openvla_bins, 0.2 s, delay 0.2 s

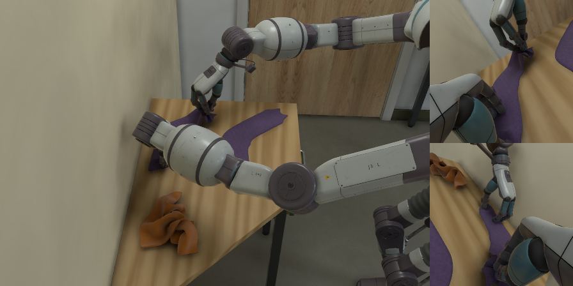R -26 -117 1769, -3 72 69, -89 30 -34, 0, tips 19 49 153, 28 60 154, 5 61 154. L -165 32 1677, 0 69 72, 7 72 -69, 54, tips 21 -20 153, 30 -94 155, 6 -95 154. Base. Camera 2010, 0 -71 -71

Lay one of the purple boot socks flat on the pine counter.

128 128 128 128 128 128 0 128 128 128 128 128 128 128 128 128 128 127 129 128 128 128 66 128 128 128 128 131 128 128 131 128 128 128 128
